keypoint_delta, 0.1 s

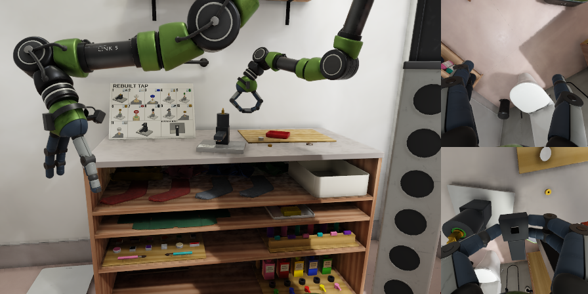R 115 183 1364, 2 100 -2, 100 -2 5, 35, tips 0 -26 128, 12 26 130, -12 26 130. L -293 215 595, 0 100 0, 81 0 -58, 126, tips 0 75 145, 12 -74 147, -12 -74 147. Base. Camera 344, 0 24 97, 100 -1 0

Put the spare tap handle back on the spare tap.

R438470490515499506485499494t500507497i500493498m500493498 L500500500 B500500500
